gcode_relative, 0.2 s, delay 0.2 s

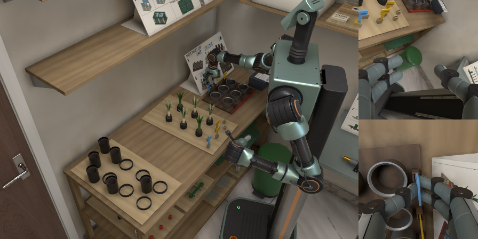R 471 -564 94, 7 -2 -100, 90 -42 8, 0, tips 0 -7 144, 12 7 146, -12 8 146. L 207 51 254, -8 -84 -53, -73 -31 60, 44, tips 0 31 145, 12 -30 147, -12 -30 147. Base. Camera 198 1221 1409, 19 -72 -67, -97 -26 0

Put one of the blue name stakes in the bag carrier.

T1 G91 G1 X0.0 Y0.0 Z0.0 A0.0 B0.0 C0.0 S4.3
T1 M100 (thumb) 0.0 -3.1 0.4
T1 M100 (index) 0.0 3.5 0.4
T1 M100 (middle) 0.0 3.4 0.3
T2 G91 G1 X0.0 Y0.0 Z0.0 A0.0 B0.0 C0.0 S44.6
